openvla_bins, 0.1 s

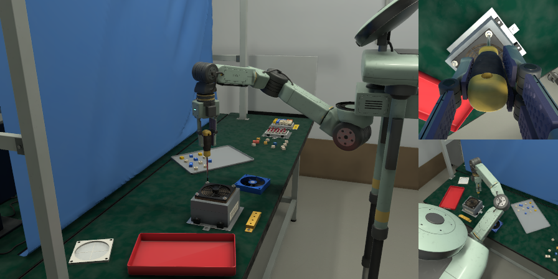R -10 4 1399, 2 95 31, 88 -16 45, 30. Base. Camera 712, -2 -95 -31

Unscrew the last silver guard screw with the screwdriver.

128 130 129 128 129 128 45 128 128 128
